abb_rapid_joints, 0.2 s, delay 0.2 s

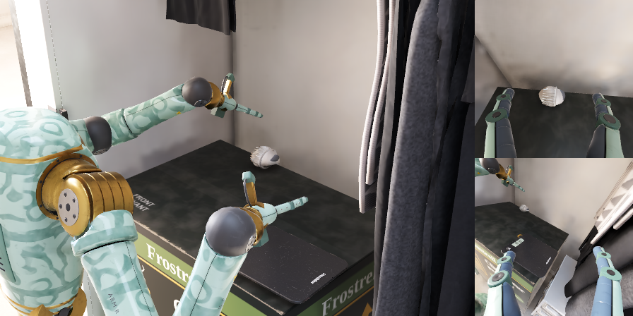R joints -14 41 80 132 105 -87 54, 245 -358 1150, 88 37 -30, 46 -82 34, 83, tips 0 -50 96, 0 49 97. L joints 69 17 -48 79 -164 71 -47, 617 87 1070, 86 3 -52, 3 -100 0, 83, tips 0 50 96, 0 -49 97. Torso joints 397. Camera -409 -963 1691, 61 64 -46, 72 -70 -2
T_ROB_R: MoveAbsJ [-13.5,40.6,80.5,132.4,104.7,-87.2,53.7], vmax, fine, tool0;
T_ROB_R: g_MoveTo 83.2;
T_ROB_R: Set_thumb [0.0,-49.5,96.4];
T_ROB_R: Set_index [0.0,49.0,96.9];
T_ROB_L: MoveAbsJ [68.8,17.5,-47.6,78.6,-164.0,71.3,-46.6], vmax, fine, tool0;
T_ROB_L: g_MoveTo 83.2;
T_ROB_L: Set_thumb [0.0,49.6,96.4];
T_ROB_L: Set_index [0.0,-49.3,96.7];
Set_torso [397.0];

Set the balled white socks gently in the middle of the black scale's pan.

T_ROB_R: MoveAbsJ [-13.5,40.6,80.8,132.4,104.9,-87.4,53.8], vmax, fine, tool0;
T_ROB_L: MoveAbsJ [70.9,16.6,-50.1,75.3,-163.9,70.5,-44.5], vmax, fine, tool0;
